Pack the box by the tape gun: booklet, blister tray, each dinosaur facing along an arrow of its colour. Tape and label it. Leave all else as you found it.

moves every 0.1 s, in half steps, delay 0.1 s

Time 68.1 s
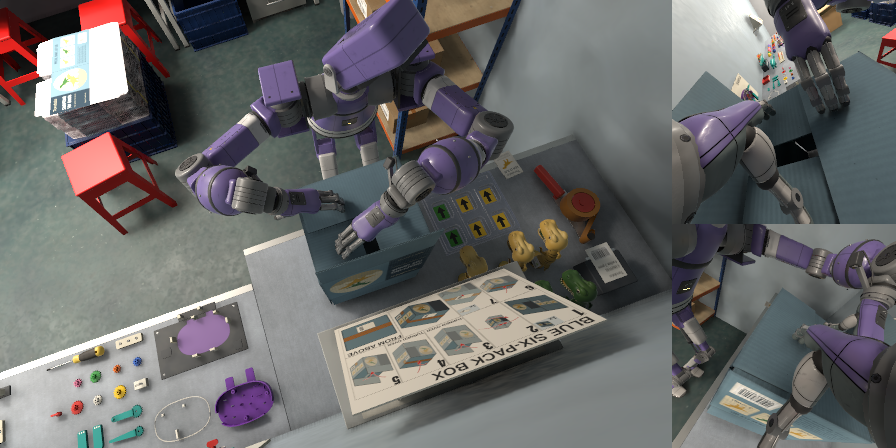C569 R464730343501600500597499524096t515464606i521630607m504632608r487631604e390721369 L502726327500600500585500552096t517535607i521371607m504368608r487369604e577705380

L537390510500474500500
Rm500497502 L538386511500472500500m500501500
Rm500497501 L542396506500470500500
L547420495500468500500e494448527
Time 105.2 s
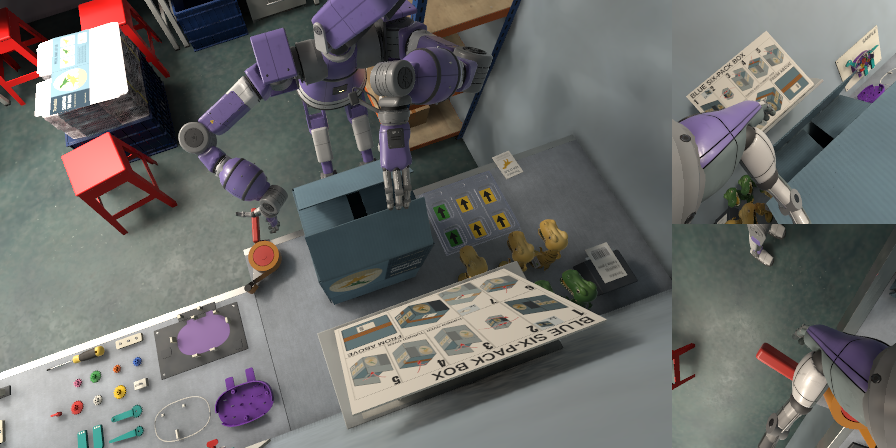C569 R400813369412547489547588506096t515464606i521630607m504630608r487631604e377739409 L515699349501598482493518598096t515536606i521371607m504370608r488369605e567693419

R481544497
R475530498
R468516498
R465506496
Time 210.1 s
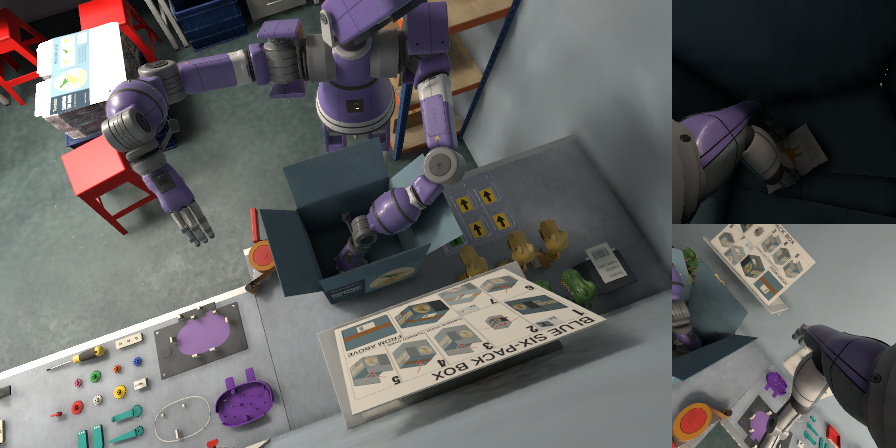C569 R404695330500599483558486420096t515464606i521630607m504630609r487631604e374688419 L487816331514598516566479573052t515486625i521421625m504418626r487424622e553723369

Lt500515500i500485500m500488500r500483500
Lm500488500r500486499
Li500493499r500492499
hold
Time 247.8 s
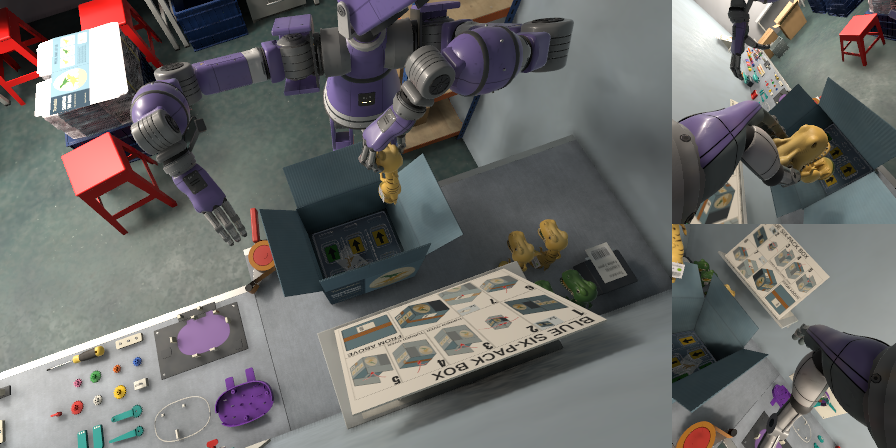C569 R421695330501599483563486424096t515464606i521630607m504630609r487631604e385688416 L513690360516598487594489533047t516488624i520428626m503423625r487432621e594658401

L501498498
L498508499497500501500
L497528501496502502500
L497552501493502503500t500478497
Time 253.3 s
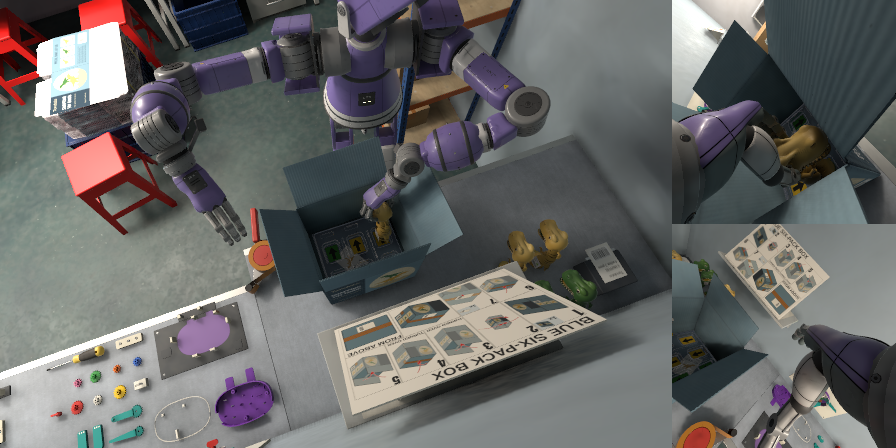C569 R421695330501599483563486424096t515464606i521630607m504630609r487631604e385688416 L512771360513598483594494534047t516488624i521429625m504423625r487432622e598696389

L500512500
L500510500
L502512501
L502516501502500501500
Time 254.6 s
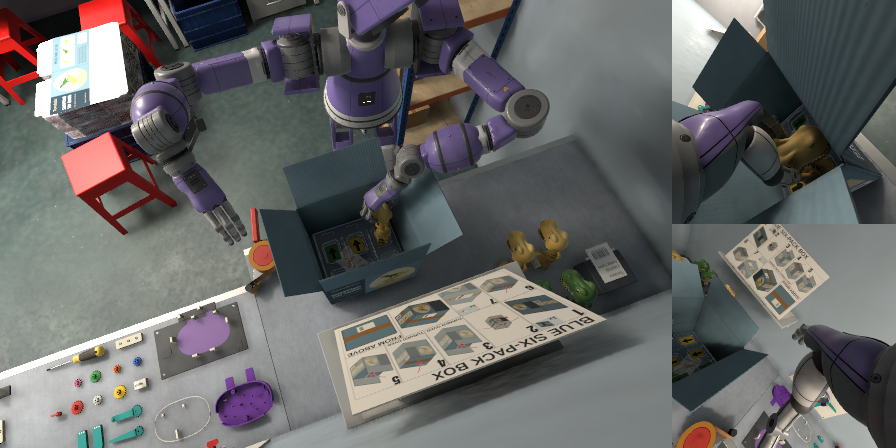C569 R421695330501599483563486424096t515464606i521630607m504630609r487631604e385688416 L512773360512598482594495534047t516488624i521429625m504424625r487432622e599699389

L500484500
L500484500t500478496r501501500
L500490500
hold
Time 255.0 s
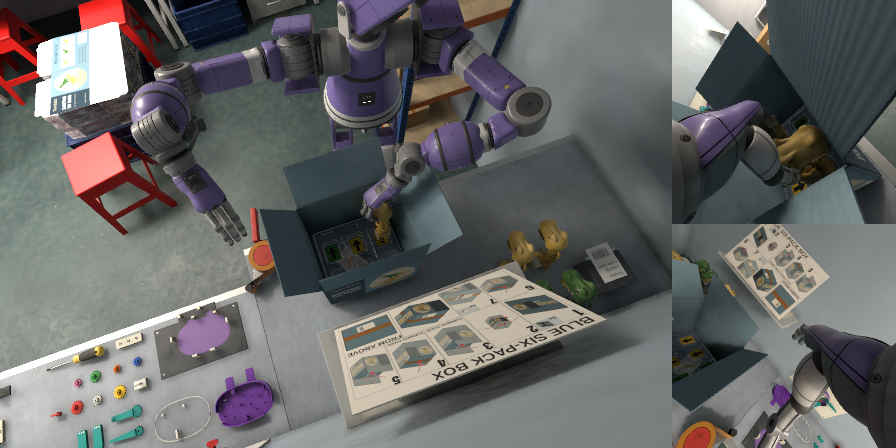C569 R421695330501599483563486424096t515464606i521630607m504630609r487631604e385688416 L512770360512598482594495534047t516488624i521429625m504424625r487431622e599697389

hold
hold
L500504500
L502510501498500499500
L502512501498502499500
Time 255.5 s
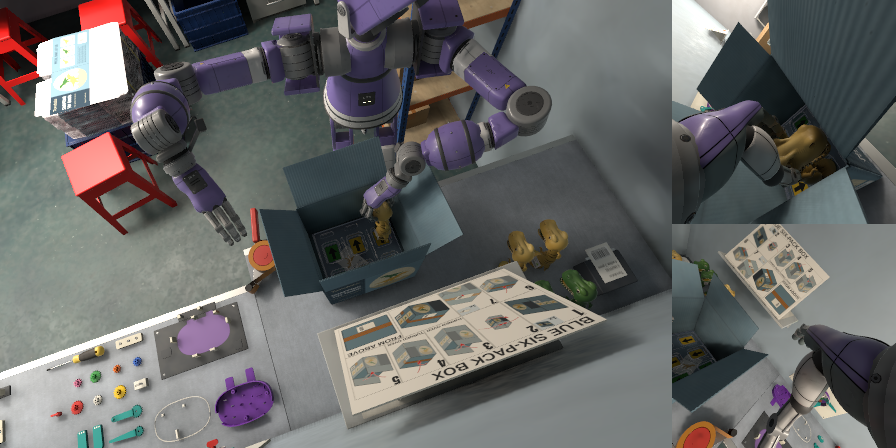C569 R421695330501599483563486424096t515464606i521630607m504630609r487631604e385688416 L512770360512598482594495534047t516488624i521429625m504423625r488431622e599697389

L502510501497502501500
L500510500t499478497
L500512500
L500512500
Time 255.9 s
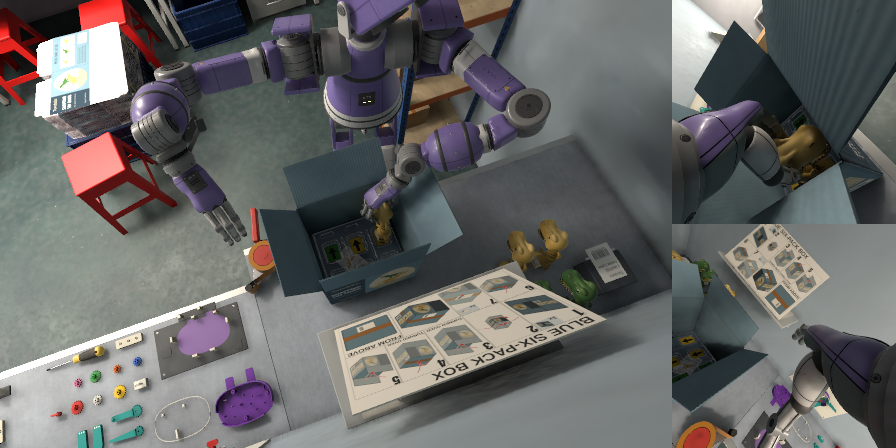C569 R421695330501599483563486424096t515464606i521630607m504630609r487631604e385688416 L512772360512597480594496534047t516488624i521429625m504423625r488431622e599699389

L501514503
L502516501501500498500
L500500500500500500500
L502498501t503477497i499511498r501503499
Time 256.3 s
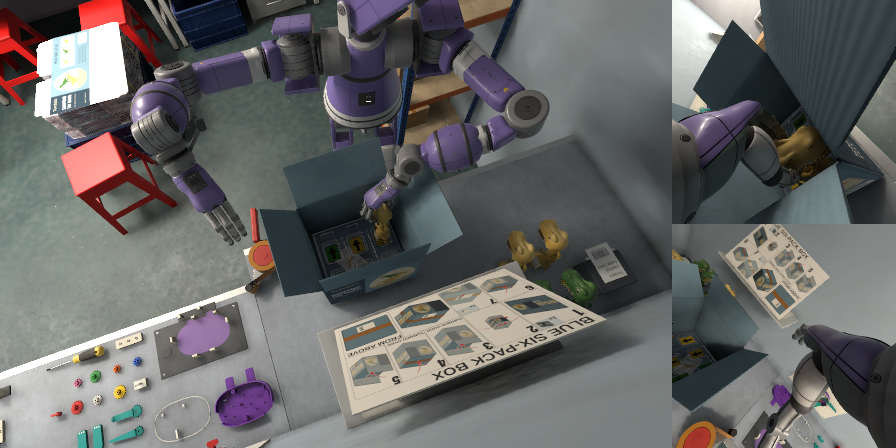C569 R421695330501599483563486424096t515464606i521630607m504630609r487631604e385687416 L512774360512597479594496534047t514488624i521430625m504423625r487431622e599700389

hold
hold
hold
hold
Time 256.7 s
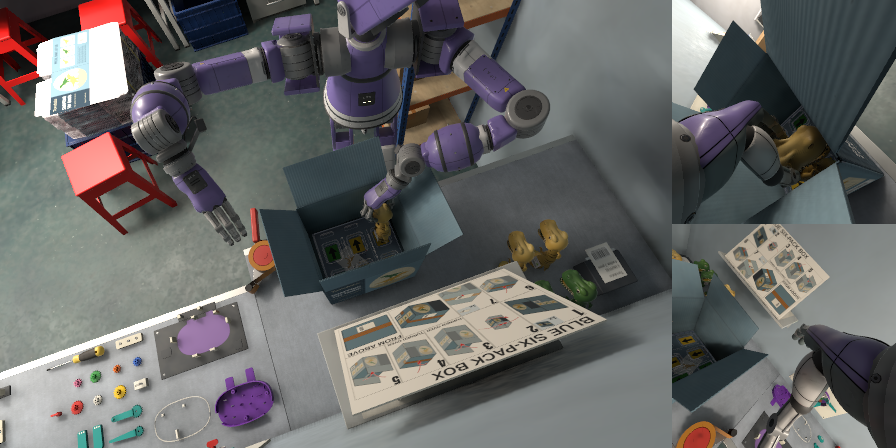C569 R421695330501599483563486424096t515464606i521630607m504630609r487631604e385688416 L512773360511597479594496534047t515488624i520429626m504424625r488431622e600700389

L500494500501500498500
L500488500
L500482500
L500482500
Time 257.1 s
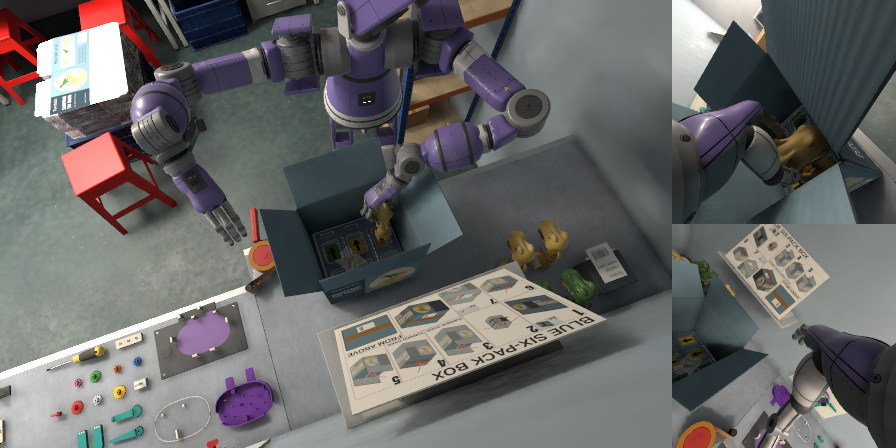C569 R421695330501599483563486424096t515464606i521630607m504630609r487631604e385688416 L512772360512597480594495534046t516488624i520429626m504424625r488431622e599699389

hold
L500496500
hold
hold
L500502500
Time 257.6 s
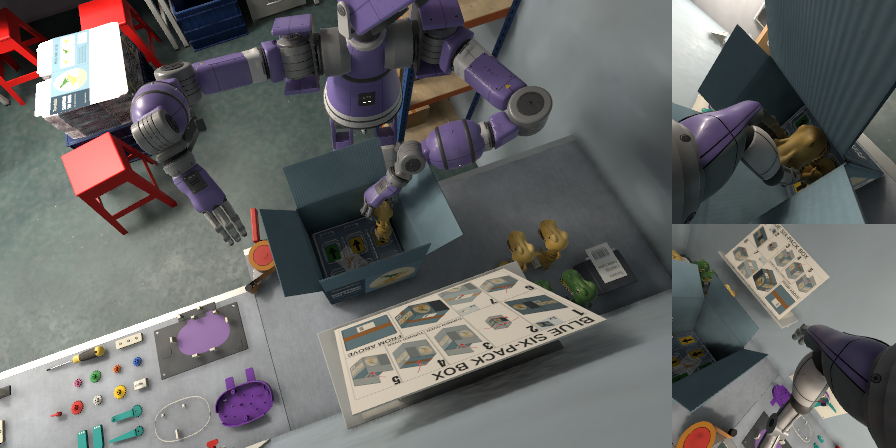C569 R421695330501599483563486424096t515464606i521630607m504630609r487631604e385688416 L512769360512597480594495534046t516488624i520429626m504424625r488431622e600697390

L502506501
L502510501497500501500
L502510501t499478496m499506498r500503499
L502510501497500501500
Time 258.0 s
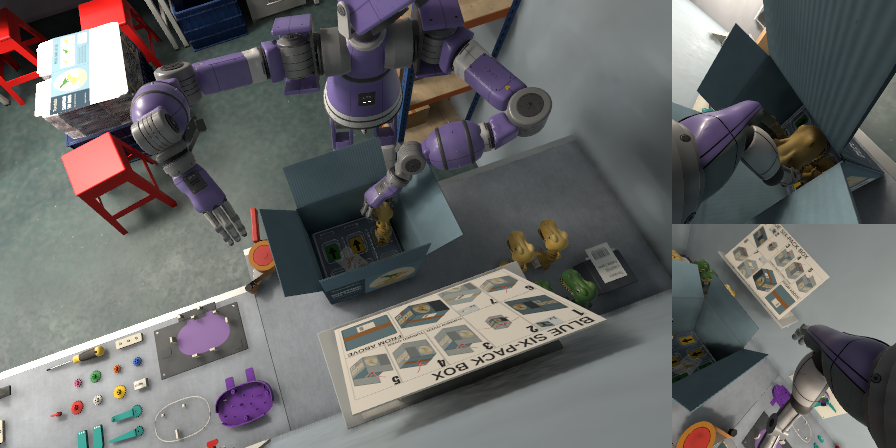C569 R421695330501599483563486424096t515464606i521630607m504630609r487631604e385688416 L513771360512597479594496534046t516488624i520429626m504424625r488431622e600699390

L500512500
L500512500
L500510500
L501512503
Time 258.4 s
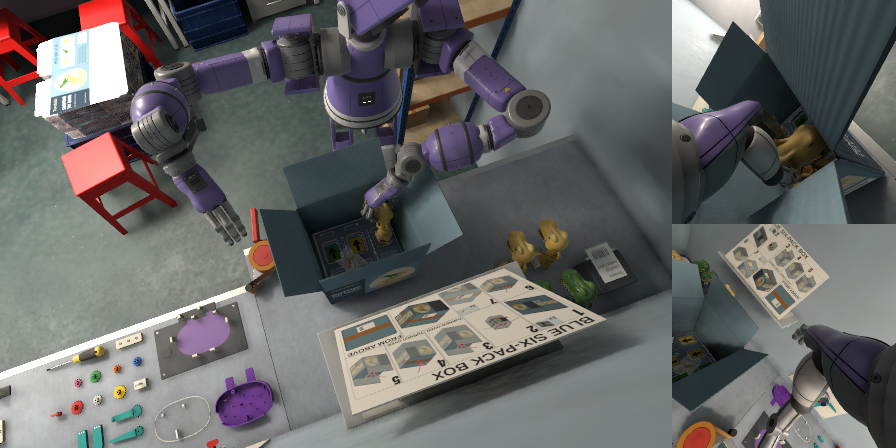C569 R421695330501599483563486424096t515464606i521630607m504630609r487631604e385688416 L513773360512597478594497534046t515487624i520429626m503423624r487431622e600701390

L501516503
L501518503
L501500498500500500500
hold
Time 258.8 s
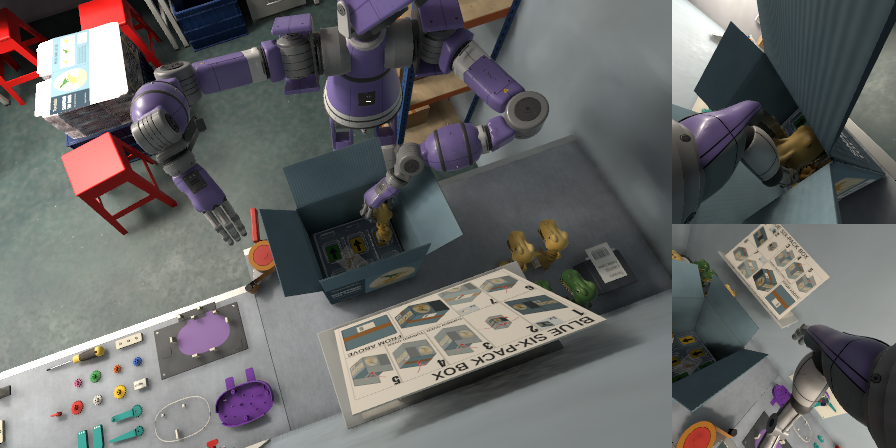C569 R420695330501599483563486424096t515464606i521630607m504630609r487631604e385687416 L512774360511597477594497534046t514487624i520429626m503423624r487430622e600702390

hold
hold
hold
hold
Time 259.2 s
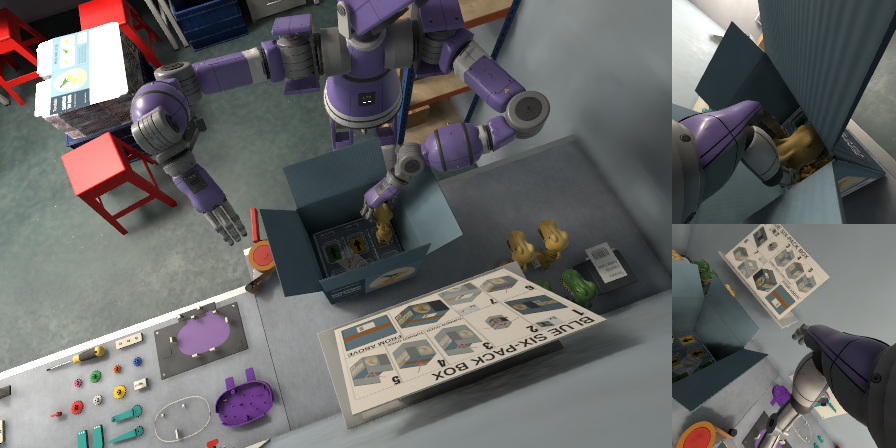C569 R421695330501599483563486424096t515464606i521630607m504630609r487631604e385688416 L513773360511597477594497534046t514487624i520429626m503423624r487430622e600702390

hold
L502498501
L503494499502498501500
L502496497502498504500
L500502493501500506500
L499508494501500506500
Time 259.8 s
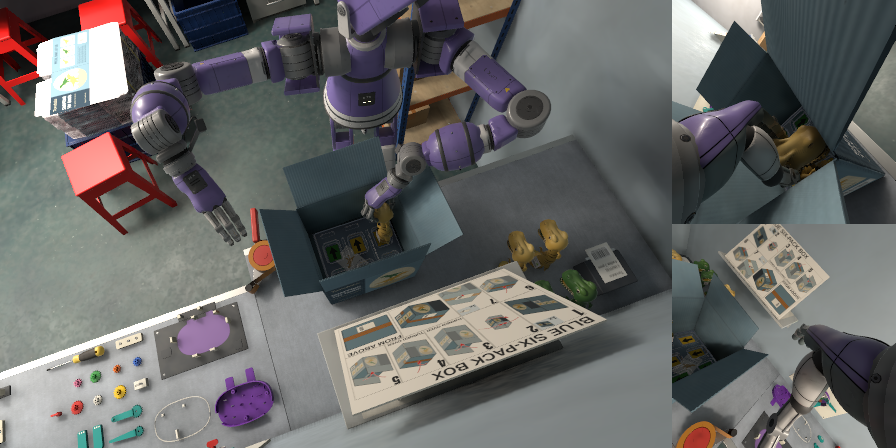C569 R421695330501599483563486424096t515464606i521630607m504630609r487631604e385688416 L513773360511597478594497534046t515487624i520429626m503423624r487430622e601701390

L501510498
L500510500
L500510500
L499512502
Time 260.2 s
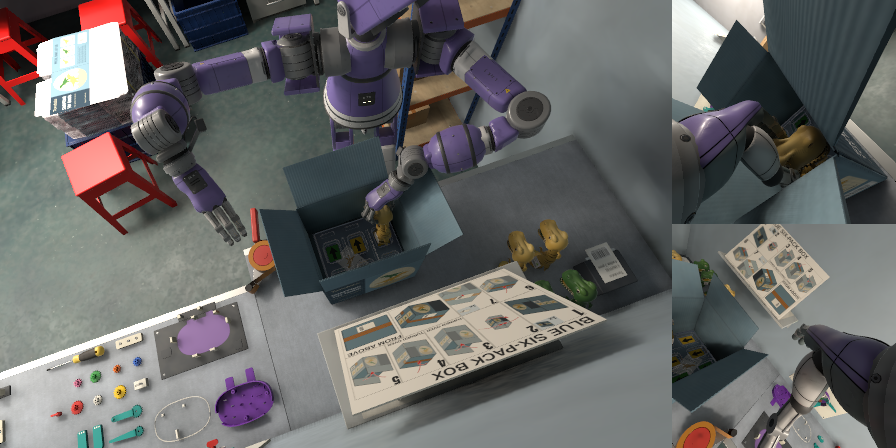C569 R421695330501599483563486424096t515464606i521630607m504630609r487631604e385688416 L513775359508597479594500534046t515487624i520429626m503423624r487430622e601703391

L499512502
L499510502
L499510502
L501508503
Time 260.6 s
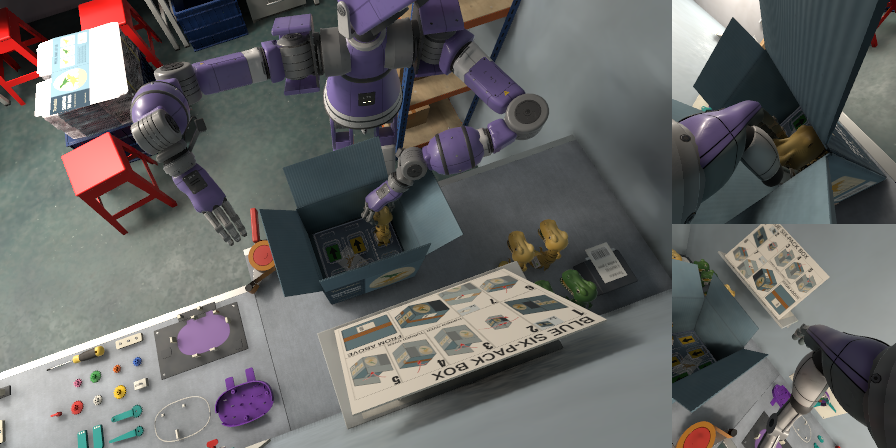C569 R421695330501599483563486424096t515464606i521630607m504630609r487631604e385688416 L513777359508597479594500534046t515487624i520429626m503423624r487430622e601705391

L502508501
hold
hold
L500500500500500500500
hold
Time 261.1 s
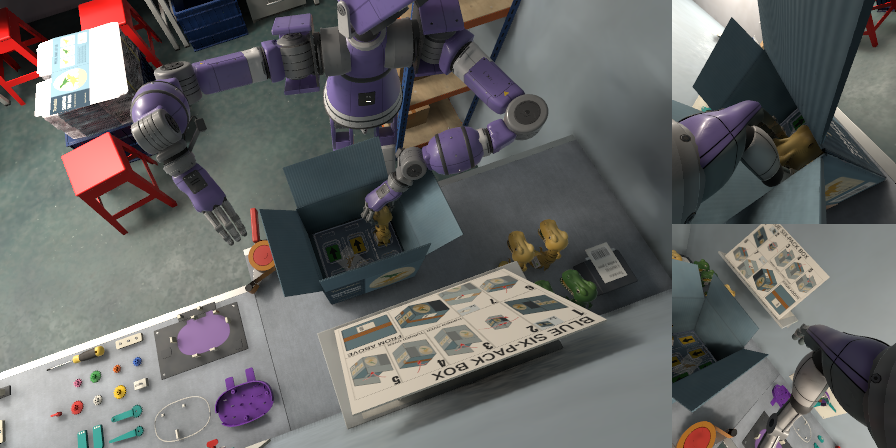C569 R421695330501599483563486424096t515464606i521630607m504630609r487631604e385687416 L512778360508597478594500534046t515488624i520429626m503423624r487430622e601706391

hold
hold
L500500500
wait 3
Lt501485499i500509498m500504500r501502500
Lt500496500i500503500m500501500r500501500
Lt500501500i500499500m500499500r500499500
Lt500501500i500498500r500498500
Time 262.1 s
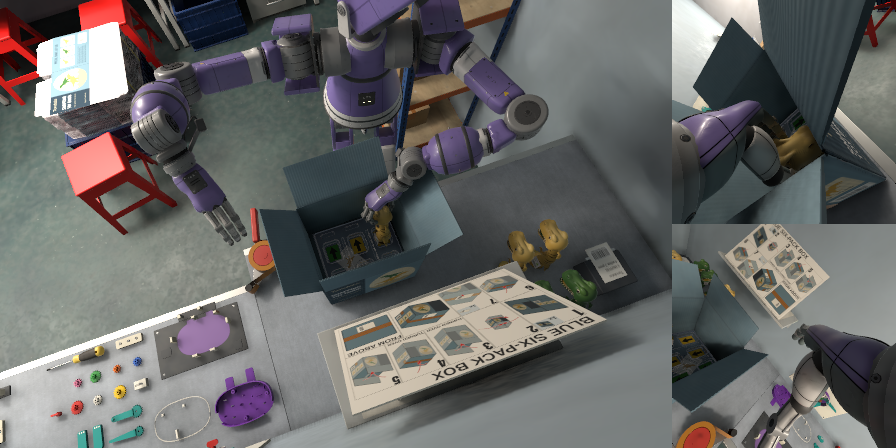C569 R421695330501599483563486424096t515464606i521630607m504630609r487631604e385687416 L512778360508597478594500534049t515489624i520428626m503423625r487430622e601706391

Lt500501500i500498500m500498500r500497500
Lt500502500i500497500m500497500r500497500
Lt500505500i500492500m500493500r500492500
Li500488500r500487500
Lt500503500
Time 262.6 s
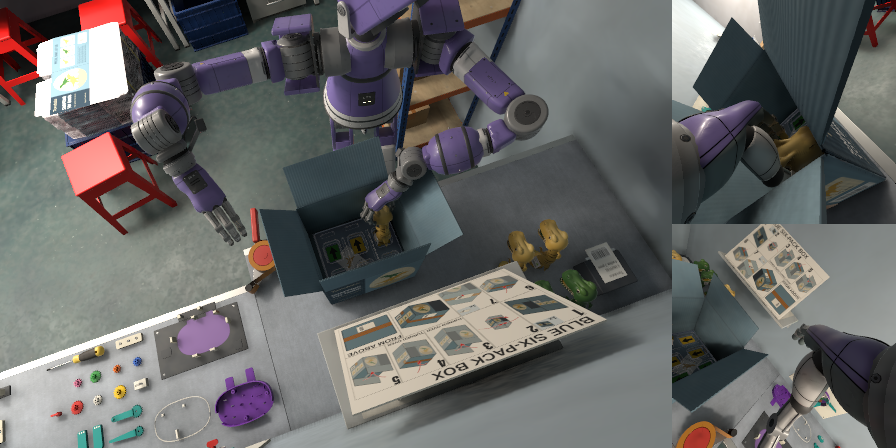C569 R421695330501599483563486424096t515464606i521630607m504630609r487631604e385688416 L512778360508597478594500534058t515493624i520422626m503417625r487423622e601706391

Lt500499500m501499501
Lt500497500i501499499
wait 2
L500502500
L501500498501500498500
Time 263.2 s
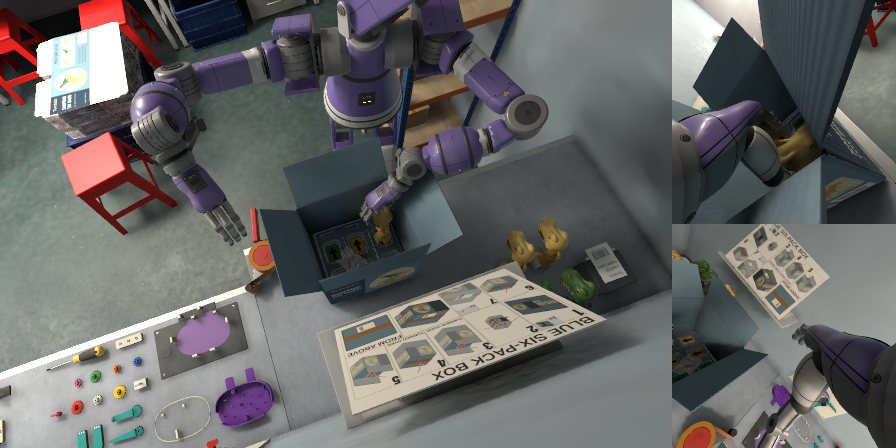C569 R421695330501599483563486424096t515464606i521630607m504630609r487631604e385688416 L512778360508597478594500534062t515492624i521415625m504415625r487415622e601706391

L501488498
L500472500
L500454500
L500438500
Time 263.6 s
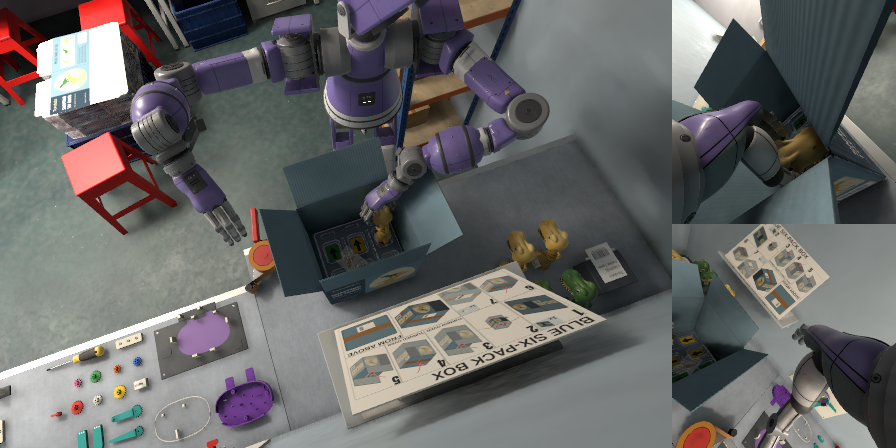C569 R421695330501599483563486424096t515464606i521630607m504630609r487631604e385688416 L513775360509597479594499534062t515492624i521415625m504415625r487415622e601704391

L500420500
L500406500e505432511
L500392500e504424515
L500388500e505432518
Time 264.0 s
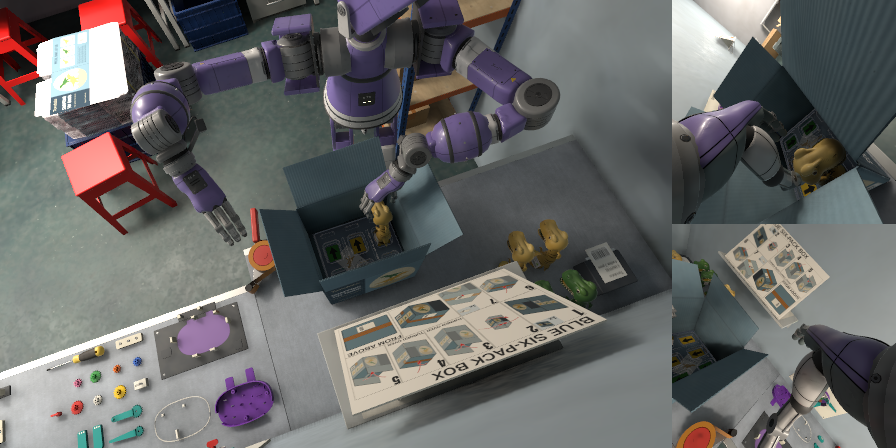C569 R421695330501599483563486424096t515464606i521630607m504630609r487631604e385687416 L513758359508597478594499534062t515492624i521415625m504415625r487415622e603692392

L503386499e509438523
L512390496500502500500e510444528
L530408491499504502500
L551430488495506504500
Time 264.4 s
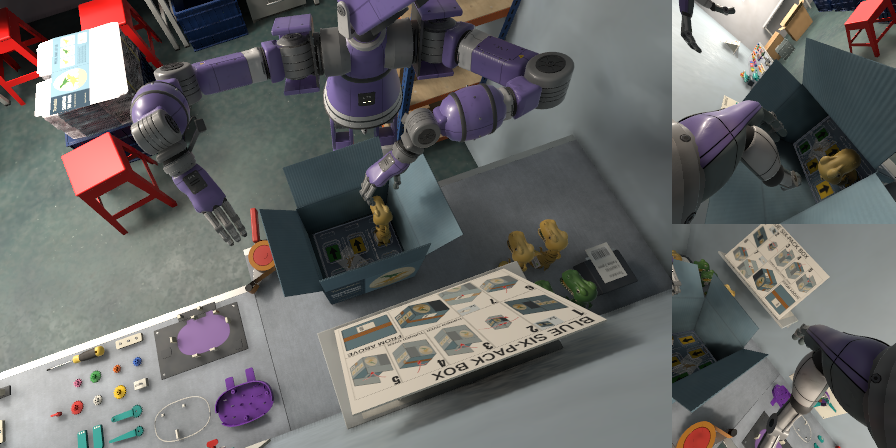C569 R421695330501599483563486424096t515464606i521630607m504630609r487631604e385687416 L514733359508597478594499534062t515492624i521415625m504415625r487415622e604678398

L582460482494510506500
L602478477492512504500
L613492475491512506500
L619498473489514505500e552544573
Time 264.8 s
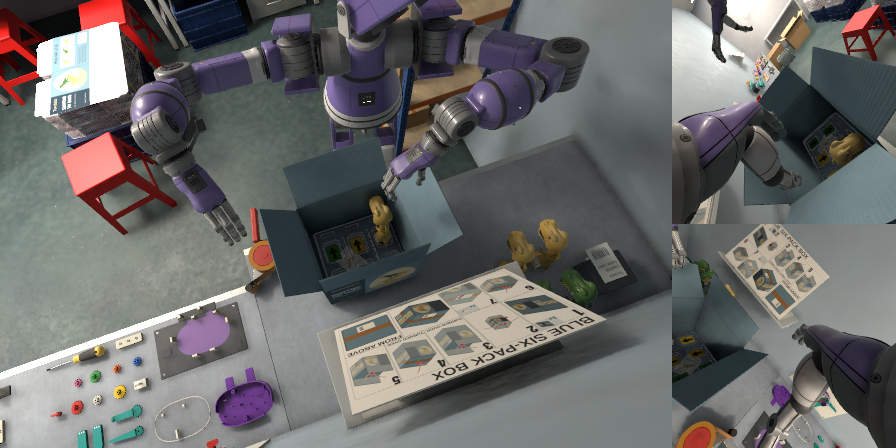C569 R421696330501599483563486424096t515464606i521630607m504630609r487631604e385687416 L530722355503596474596504527062t515492624i521415625m504415625r487415622e616681410

L619506473488516507500e541540568
L616514474488518507500e532538560
L619524473487520508500e524540550
L617528472486522507500e517532540
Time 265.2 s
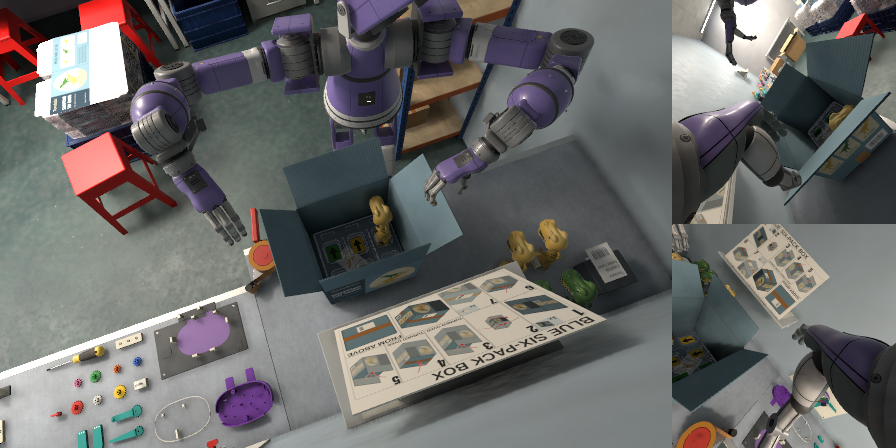C569 R421696330501599483563486424096t515464606i521630607m504630609r487631604e385688416 L555723350494594466598512515062t515492624i521415625m504415625r487415622e626691425

L613536475483522508500e509526526
L607546477482524509500
L593552480482524509500
L579550483483522508500
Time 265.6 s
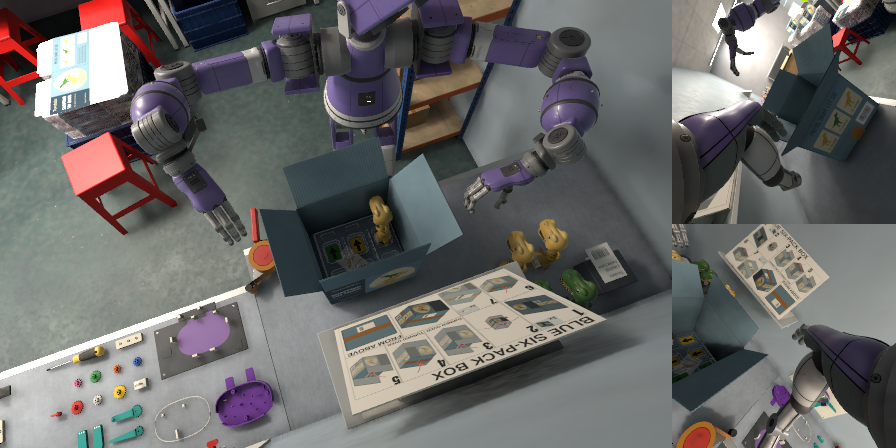C569 R421695330501599483563486424096t515464606i521630607m504630609r487631604e385687416 L579731344480588457598520497062t515492624i521415625m504415625r487415622e628698431

L557542487487518506500
L533526491492512504500
L513514494
L503504499
